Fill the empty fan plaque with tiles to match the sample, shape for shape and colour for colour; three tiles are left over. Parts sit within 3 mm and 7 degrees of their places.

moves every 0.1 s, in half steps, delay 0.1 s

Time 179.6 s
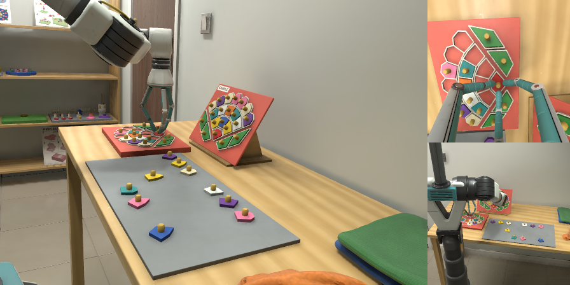C516 R457579554500600500600500491021t500484699i516508699m486508699e444507463

R511450460500454500500
R519458440500452500500m499501500
R521468430500452500500t500499500e539476429
R524476423500452500500
R524484421500452500500
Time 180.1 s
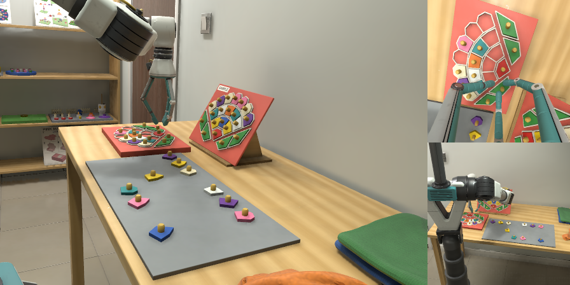C516 R461571544500600501597499523023t500483699i516508699m485509699e450503454

R524488419500452502500
R524494419498452502500
R524496419498452500500
R524498419498452500500
R524498419500452500500
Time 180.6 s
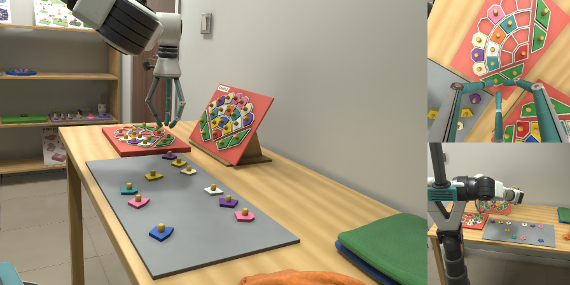C516 R467569528500600500584500554023t500482699i516508699m484509699e455499438

R524496419500452500500
R524498417500450500500
R524498419498450500500
R524500417498452500500e506466424
R524500419498452500500
